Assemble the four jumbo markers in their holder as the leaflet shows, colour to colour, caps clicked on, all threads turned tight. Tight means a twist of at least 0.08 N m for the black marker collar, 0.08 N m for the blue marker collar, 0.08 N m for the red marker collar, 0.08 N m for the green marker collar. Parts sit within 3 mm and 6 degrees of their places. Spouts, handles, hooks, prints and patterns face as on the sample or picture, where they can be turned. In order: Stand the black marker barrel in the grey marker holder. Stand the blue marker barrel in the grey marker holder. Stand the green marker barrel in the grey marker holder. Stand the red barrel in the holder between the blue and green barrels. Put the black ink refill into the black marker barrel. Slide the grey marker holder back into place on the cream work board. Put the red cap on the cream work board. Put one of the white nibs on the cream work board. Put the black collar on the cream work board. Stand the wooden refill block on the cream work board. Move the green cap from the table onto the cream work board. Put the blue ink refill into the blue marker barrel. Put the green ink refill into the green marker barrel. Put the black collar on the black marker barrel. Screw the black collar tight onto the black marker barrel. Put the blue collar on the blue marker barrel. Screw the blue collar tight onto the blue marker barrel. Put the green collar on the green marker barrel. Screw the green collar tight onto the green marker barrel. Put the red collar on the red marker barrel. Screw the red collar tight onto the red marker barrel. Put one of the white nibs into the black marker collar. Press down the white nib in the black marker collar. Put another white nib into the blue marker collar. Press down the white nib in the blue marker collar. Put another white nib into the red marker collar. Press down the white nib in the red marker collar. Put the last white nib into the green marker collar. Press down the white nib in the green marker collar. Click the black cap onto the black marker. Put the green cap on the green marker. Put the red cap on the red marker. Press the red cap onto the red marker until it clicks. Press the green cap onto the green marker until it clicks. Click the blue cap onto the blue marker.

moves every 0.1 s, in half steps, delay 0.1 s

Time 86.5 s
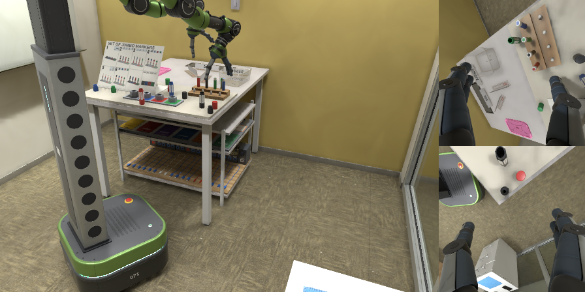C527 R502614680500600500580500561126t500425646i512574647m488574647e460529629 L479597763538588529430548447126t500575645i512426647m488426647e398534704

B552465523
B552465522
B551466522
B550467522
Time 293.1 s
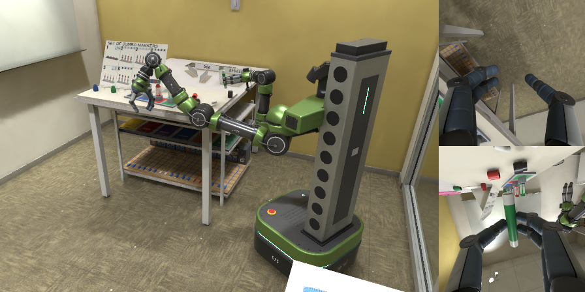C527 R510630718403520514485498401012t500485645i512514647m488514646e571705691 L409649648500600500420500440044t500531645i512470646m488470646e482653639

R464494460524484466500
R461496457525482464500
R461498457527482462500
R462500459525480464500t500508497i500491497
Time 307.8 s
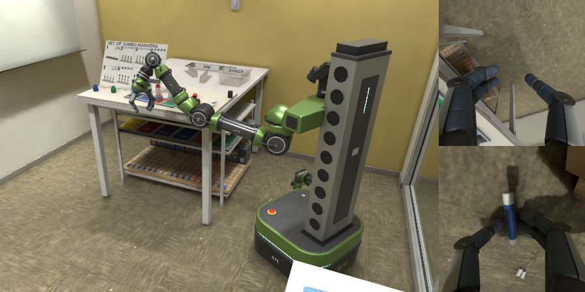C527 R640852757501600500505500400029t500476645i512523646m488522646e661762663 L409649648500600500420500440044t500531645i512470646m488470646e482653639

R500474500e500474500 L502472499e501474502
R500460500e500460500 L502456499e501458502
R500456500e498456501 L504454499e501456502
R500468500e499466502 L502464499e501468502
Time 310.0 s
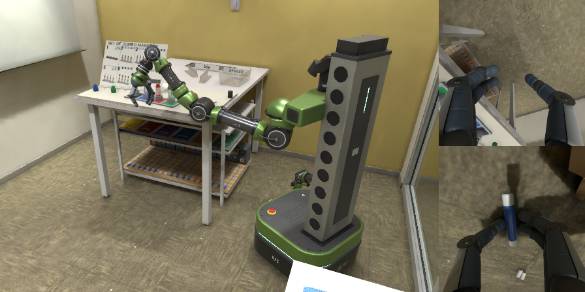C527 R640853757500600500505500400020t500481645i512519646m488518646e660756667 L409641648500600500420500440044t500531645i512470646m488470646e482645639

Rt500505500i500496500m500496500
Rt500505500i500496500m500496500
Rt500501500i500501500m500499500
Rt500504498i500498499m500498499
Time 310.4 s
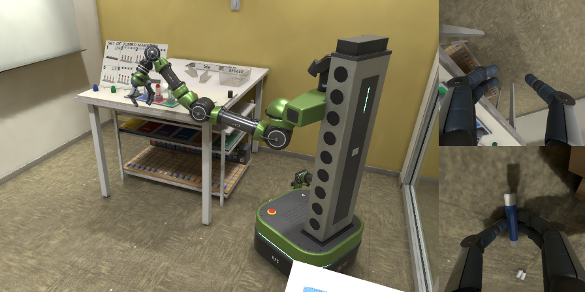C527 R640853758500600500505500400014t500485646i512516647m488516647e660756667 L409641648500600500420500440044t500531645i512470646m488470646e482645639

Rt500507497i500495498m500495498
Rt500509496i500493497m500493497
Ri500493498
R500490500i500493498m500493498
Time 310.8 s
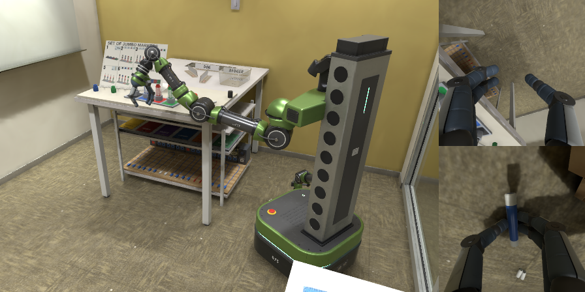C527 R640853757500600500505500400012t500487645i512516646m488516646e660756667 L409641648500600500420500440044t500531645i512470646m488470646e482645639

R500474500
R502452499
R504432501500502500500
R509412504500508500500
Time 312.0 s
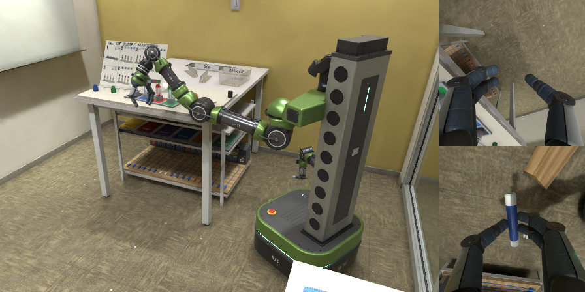C527 R644807761499600503490503401012t500487645i512516646m488516647e662754657 L409641648500600500420500440044t500531645i512470646m488470646e482645639

R488356526509510504500
R483358530509508504500
R476360532512506505500
R468362534512504505500
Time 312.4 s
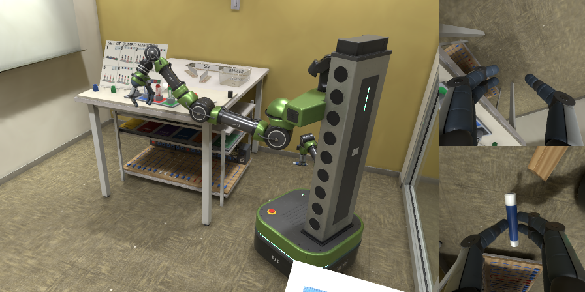C527 R642783766498600508485508401012t500487645i512516646m488516647e661755663 L409641648500600500420500440044t500531645i512470646m488470646e482645639

R460364534514502506500t500506498m500492497
R452368536515500508500
R445370534515498508500
R439374533515496508500
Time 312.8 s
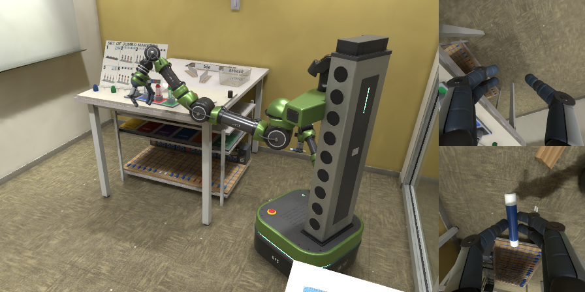C527 R635761772494598517483515403012t500487645i512516646m488515646e658756675 L409641648500600500420500440044t500531645i512470646m488470646e482645639

R432376531515494510500
R423380529515494510500
R418382527516492512500
R413386524516490512500
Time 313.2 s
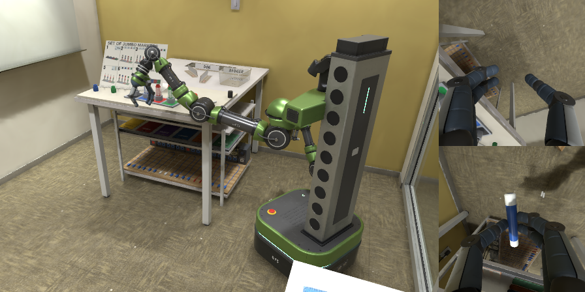C527 R624741777489596525485523404012t500486645i512516646m488515646e652755691 L409641648500600500420500440044t500531645i512470646m488470646e482645639

R410388521514488513500
R407390515514488513500
R403392510511488511500
R402394504511486511500
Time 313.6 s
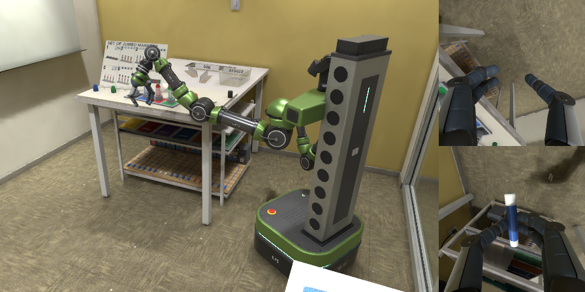C527 R608723781481593532489530405012t500486645i512516646m488515646e641750706 L409641648500600500420500440044t500531645i512470646m488470646e482645639

R400394498511486511500
R401396494510484514500
R399396488509484512500
R398398482508484512500
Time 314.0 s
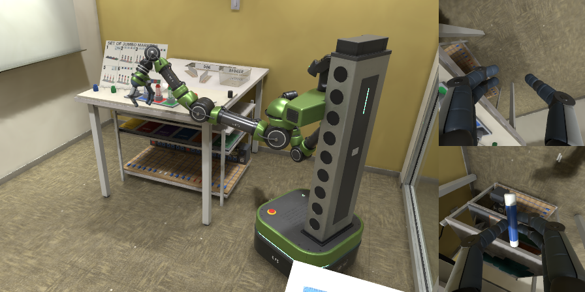C527 R592705781473589536495536407012t500486645i512516646m488515646e628742718 L409641648500600500420500440044t500531645i512470646m488470646e482645639

R398398476508484512500
R399398472508484512500
R402398467505482511500
R402400461505482509500
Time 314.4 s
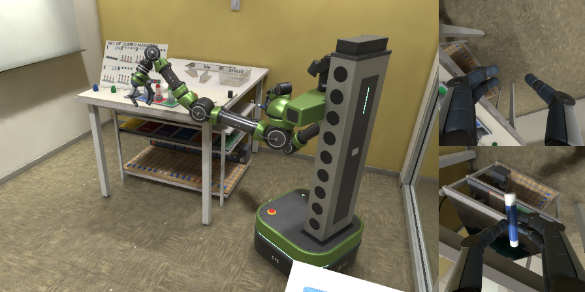C527 R574689778464586537501540408012t500486645i512516646m488515646e614732724 L409641648500600500420500440044t500531645i512470646m488470646e482645639

R403400456505482509500
R405402449503482510500
R406402445503480510500
R409404440502480508500
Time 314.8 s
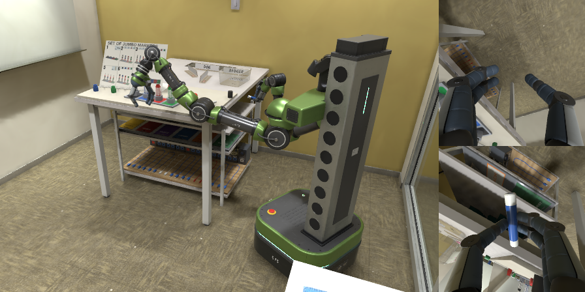C527 R558672771456583534508542410012t500486645i512516646m488515646e599719725 L409641648500600500420500440044t500531645i512470646m488470646e482645639

R412406435502480506500
R414406430502480506500
R415408426499480504500
R416410421499480504500
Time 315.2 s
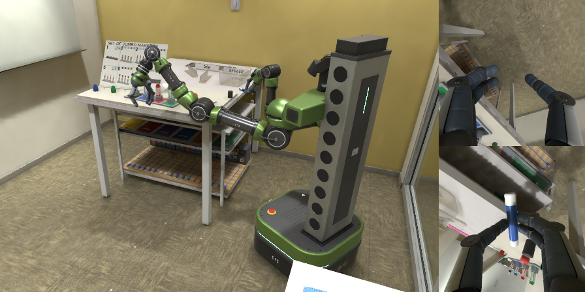C527 R542657761450582530517543411012t500486645i512516646m488515646e586706722 L409641648500600500420500440044t500531645i512470646m488470646e482645639

R418412415499480502500
R421416410498478501500
R422420405498478499500
R423424403496478495500
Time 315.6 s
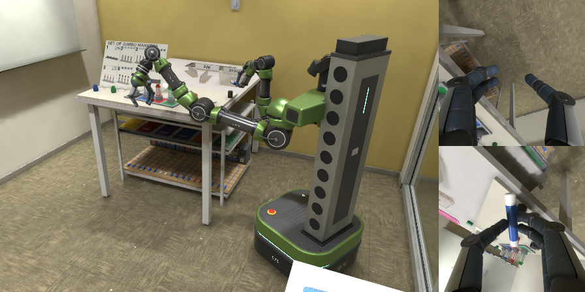C527 R528643747447582523527542414012t500486645i512516646m488515646e576691714 L409641648500600500420500440044t500531645i512470646m488470646e482645639

R424430396496476493500
R427438392495476491500
R427448385496476487500
R426462383495476483500
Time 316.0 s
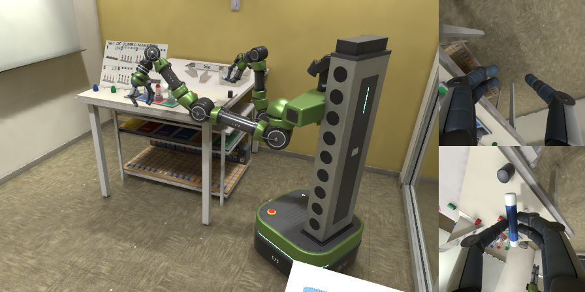C527 R515632730449585514541538417012t500486645i512516646m488515646e568677704 L409641648500600500420500440044t500531645i512470646m488470646e482645639

R425476379496474478500
R427496377497474474500
R427518379497474468500
R433542384496476464500
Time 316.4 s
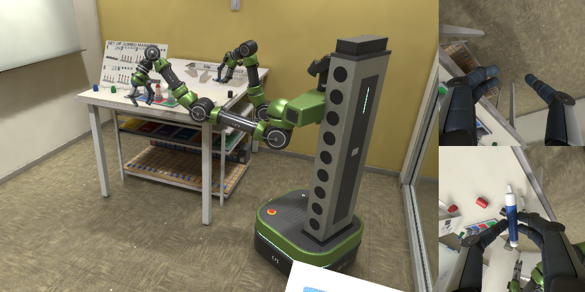C527 R502629710459591505557530423012t500486645i512516646m488515646e564665691 L409641648500600500420500440044t500531645i512470646m488470646e482645639

R437564393497478459500
R452564416499482465500
R471544448
R489520476
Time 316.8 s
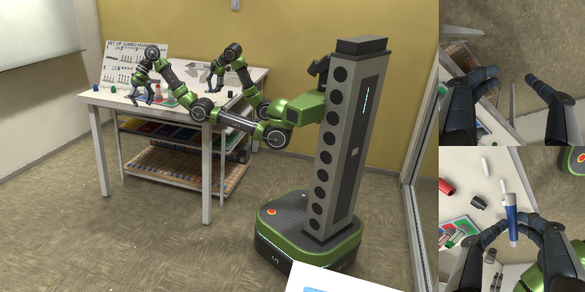C527 R492639694480598500570515430012t500486645i512516646m488515646e563659681 L409641648500600500420500440044t500531645i512470646m488470646e482645639

hold
hold
hold
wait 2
R504496501
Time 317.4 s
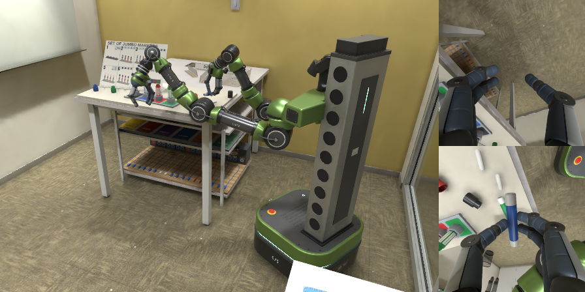C527 R491640692482598500571513431012t500486645i512516646m488515646e563658679 L409641648500600500420500440044t500531645i512470646m488470646e482645639

hold
hold
R493532481501496487500
R481564462501492475500
R477586454502490468500
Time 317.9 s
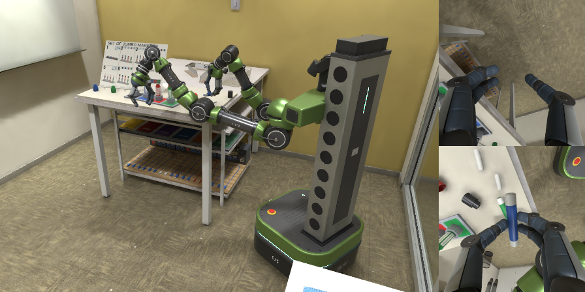C527 R490643691485599500572511432012t500486645i512516646m488515646e563658679 L409641648500600500420500440044t500531645i512470646m488470646e482645639

R483578461501490473500
R492552477500494484500
R499526488
Rt500506498i500492497
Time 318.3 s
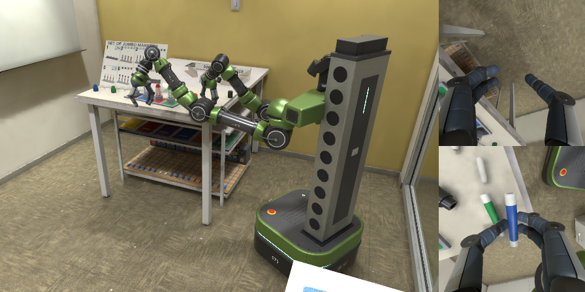C527 R488654685499600500577500436012t500486645i512516646m488515646e563659675 L409641648500600500420500440044t500531645i512470646m488470646e482645639

hold
hold
R502514499
R502528499
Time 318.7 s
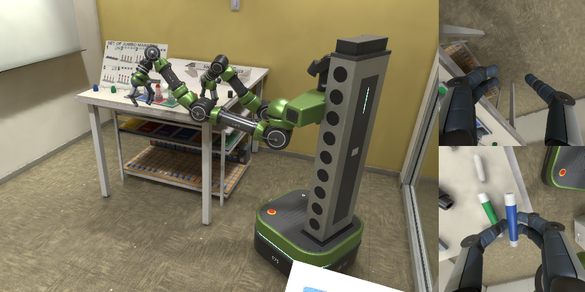C527 R487655685500600499577500436012t500486645i512515646m488515646e563659675 L409641648500600500420500440044t500531645i512470646m488470646e482645639

R502538499
R502536501
R502524501
hold
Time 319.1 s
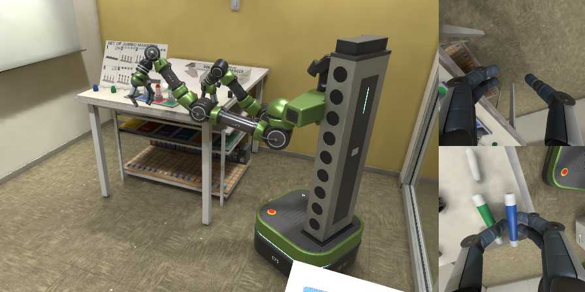C527 R487661685500600499577500436012t500486645i512515646m488515646e563664675 L409641648500600500420500440044t500531645i512470646m488470646e482645639

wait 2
R504500499t500505498i500495498m500494498
Rt500502499i500498499m500498499
Rt500499500i500501500m500501500
Rt500498500i500502500m500502500
Rt500497500i500504500m500504500
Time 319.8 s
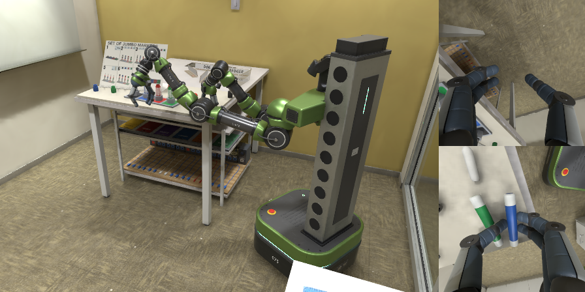C527 R487662685500600499577500436014t500485645i512516646m488516646e563666675 L409641648500600500420500440044t500531645i512470646m488470646e482645639

Rt500496500i500505500m500505500
R502498499t500494500i500505500
Rt500494500i500502500
Rt500496500
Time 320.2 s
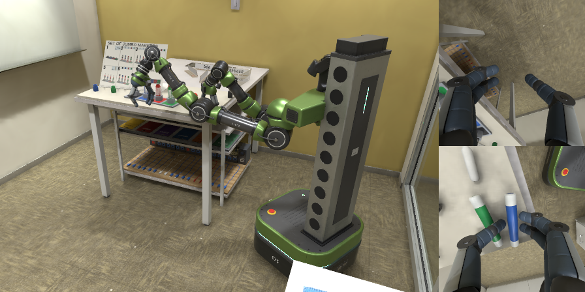C527 R487662685500600499577500436024t500480645i512521646m488520646e563666675 L409641648500600500420500440044t500531645i512470646m488470646e482645639

Rt500499500
hold
hold
R502496499
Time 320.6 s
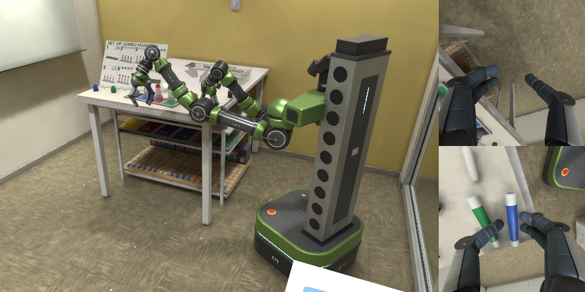C527 R487662685500600499577500436026t500478645i512521646m488521646e563666675 L409641648500600500420500440044t500531645i512470646m488470646e482645639

R502488499
R502478499
R504464501
R504454501
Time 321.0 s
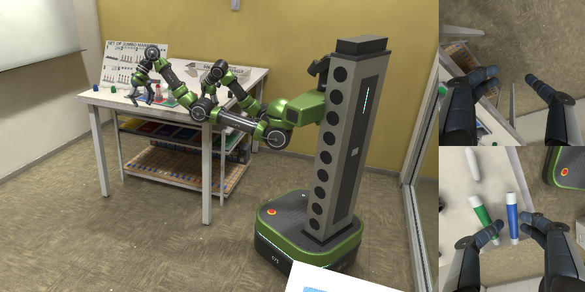C527 R487660685500600499577500436026t500478645i512521646m488521646e563665675 L409641648500600500420500440044t500531645i512470646m488470646e482645639

R504452501
R502456499
R502470499
hold
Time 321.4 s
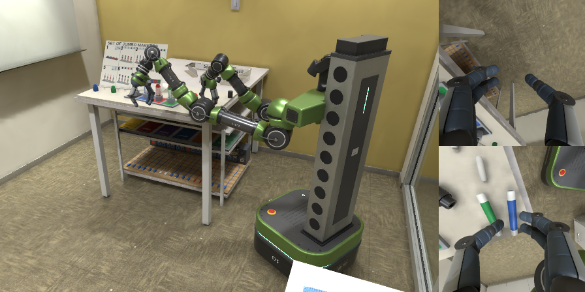C527 R487653685500600499577500436026t500478645i512521646m488521646e563658675 L409641648500600500420500440044t500531645i512470646m488470646e482645639

hold
hold
hold
R515494500501500510500t500502500m500499500
R528488503499500519500t500505498i500497499m500496499
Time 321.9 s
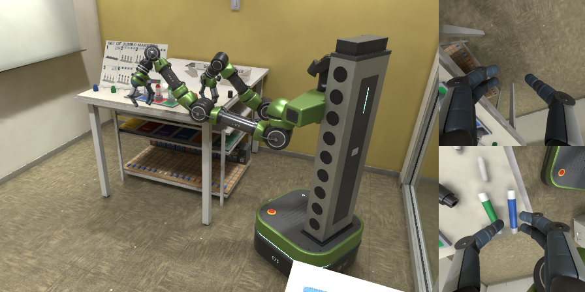C527 R487652685500600499577500436026t500478645i512521646m488521646e563656675 L409641648500600500420500440044t500531645i512470646m488470646e482645639

R540486503500498531500t500501500i500500501m500499500
R550486507498498538500t500504499i500497500m500497499
R556488507500498544500t500498501i500500501m500501501
R560490508498498546500
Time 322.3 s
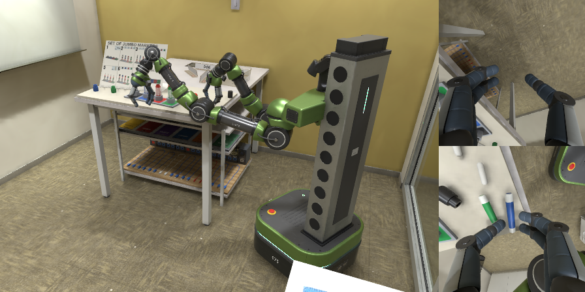C527 R492650685485599499576511436022t500481645i512520646m488519646e563667675 L409641648500600500420500440044t500531645i512470646m488470646e482645639

R562494506499500548500
R560498506499500548500
R560504508499500548500
R558508509499502548500
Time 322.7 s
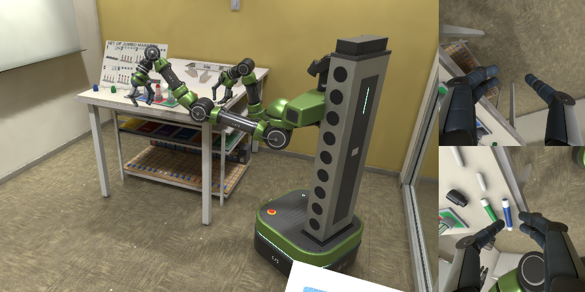C527 R501649686459591499571531437024t500479645i512520647m488520647e566684676 L409641648500600500420500440044t500531645i512470646m488470646e482645639

R559516511497502549500
R557522511497504549500
R558532513497504549500
R558544515497506549500
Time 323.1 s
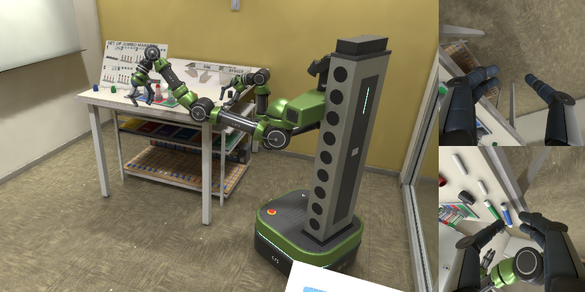C527 R509651688435576499559549435024t500479645i512520647m488520647e572701677 L409641648500600500420500440044t500531645i512470646m488470646e482645639

R557566520494508547500
R557588526491510544500
R550610532489512536500
R541626536488512526500
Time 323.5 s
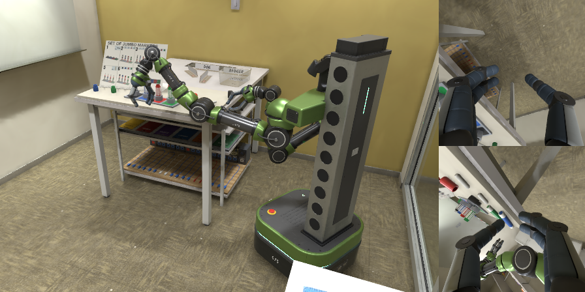C527 R518660691417556500541561432024t500479645i512520647m488520647e587724678 L409641648500600500420500440044t500531645i512470646m488470646e482645639

R531636537488514516500
R523640537489514507500
R517640539490514501500
R515640539490514494500
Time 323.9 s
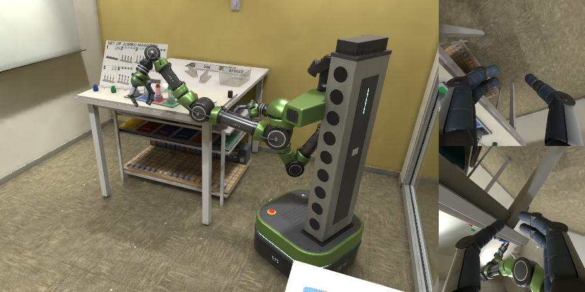C527 R523681697411545504528560425024t500479645i512520647m488520647e613745680 L409641648500600500420500440044t500531645i512470646m488470646e482645639

R515640539489512491500
R515640539491512488500
R519640540492512488500
R521640540492514486500
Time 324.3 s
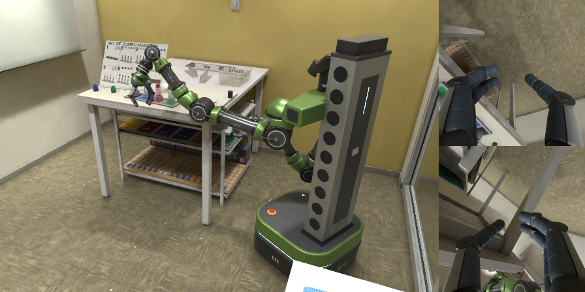C527 R526705703413549507524555420024t500479645i512520647m488520647e633753680 L409641648500600500420500440044t500531645i512470646m488470646e482645639

R525638539492514486500
R528636540491514484500
R530636542493514483500
R534634540493514481500
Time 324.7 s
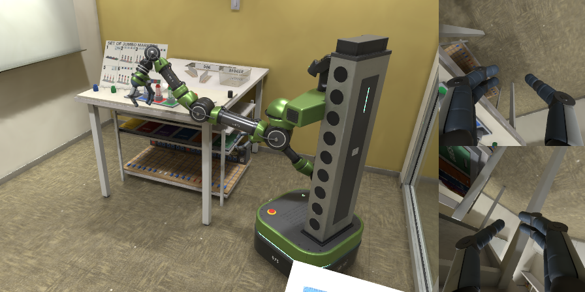C527 R529728710418556511522549416024t500479645i512520647m488520647e648756679 L409641648500600500420500440044t500531645i512470646m488470646e482645639

R538634539493514481500
R542632538490514480500
R546632539492516479500
R548632539492516479500
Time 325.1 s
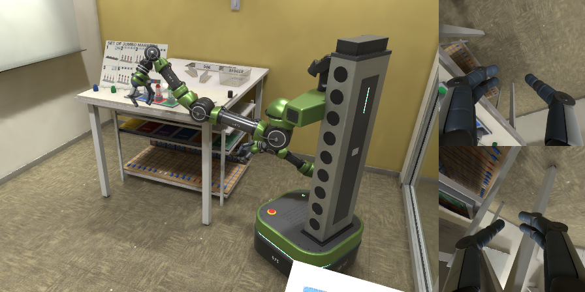C527 R535750717425565514521543412024t500479645i512520647m488520647e658756678 L409641648500600500420500440044t500531645i512470646m488470646e482645639

R552630538492516479500
R554628539492516479500
R558628538492516477500
R560626537491516475500
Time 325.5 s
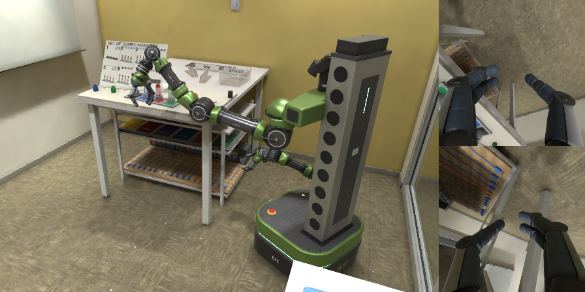C527 R544772723435574517517536408024t500479645i512520647m488520647e665756676 L409641648500600500420500440044t500531645i512470646m488470646e482645639

R564624536491516475500
R566622536489516476500
R568622537489518476500
R570620537489518474500
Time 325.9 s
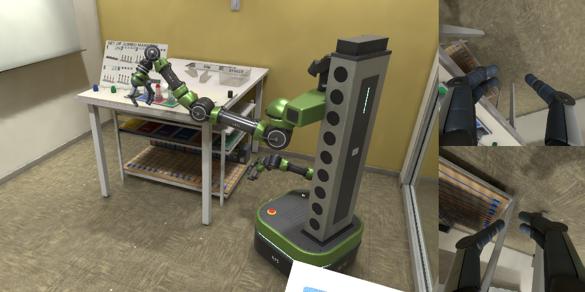C527 R554793729447583518513529405024t500479645i512520647m488520647e668756674 L409641648500600500420500440044t500531645i512470646m488470646e482645639

R573620538488520472500
R575618538488520470500
R577616539488520470500
R578612541485520469500
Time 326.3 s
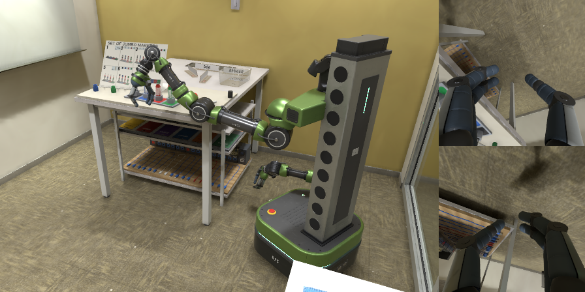C527 R566814735462591517507521402024t500479645i512520647m488520647e667756674 L409641648500600500420500440044t500531645i512470646m488470646e482645639

R579608547483522467500
R578604551482524465500
R576594556482524465500
R567580556481524468500
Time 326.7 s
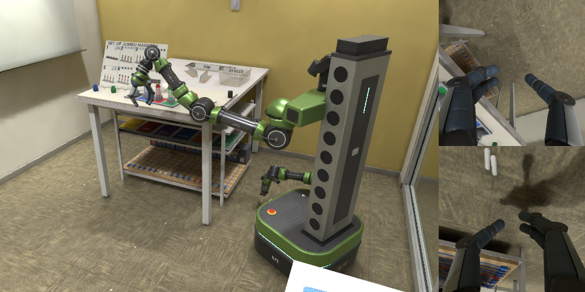C527 R579832742480597511498511401024t500479645i512520647m488520647e661756676 L409641648500600500420500440044t500531645i512470646m488470646e482645639

R554562552482520474500
R540544541486516479500
R524526527492510486500
R512512513
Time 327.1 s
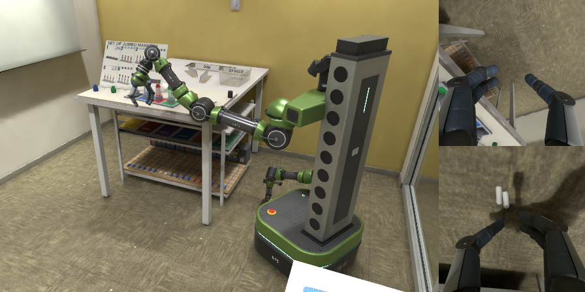C527 R590844750497600502487501401024t500479645i512520647m488520647e652756682 L409641648500600500420500440044t500531645i512470646m488470646e482645639

hold
hold
hold
hold
hold
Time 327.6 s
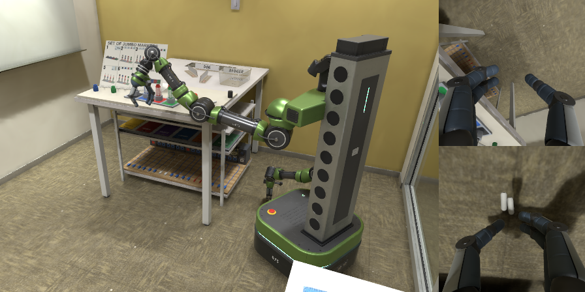C527 R591846752501600500484500401024t500479645i512520647m488520647e650756684 L409641648500600500420500440044t500531645i512470646m488470646e482645639

R498500499
hold
hold
R498500501
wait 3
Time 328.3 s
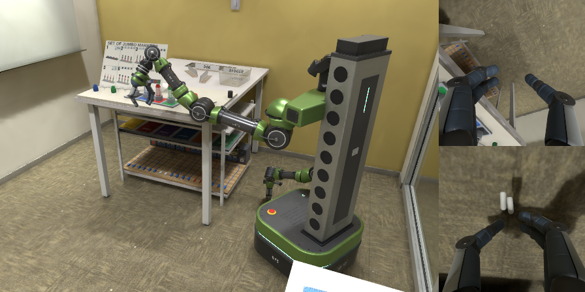C527 R591846752501600500484500401024t500479645i512520647m488520647e649756684 L409641648500600500420500440044t500531645i512470646m488470646e482645639

R505514495
R508530490
R507538488
R506536492
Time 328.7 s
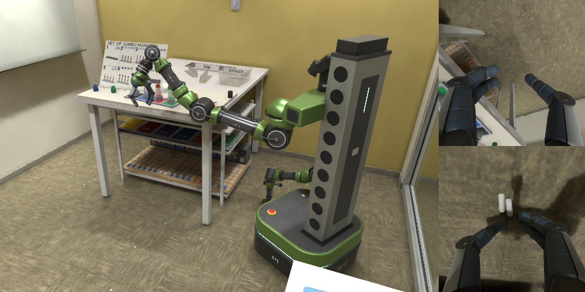C527 R592849751501600500484500401024t500479645i512520647m488520647e649756684 L409641648500600500420500440044t500531645i512470646m488470646e482645639

R503524497
R503514497
R502506493
R501502489
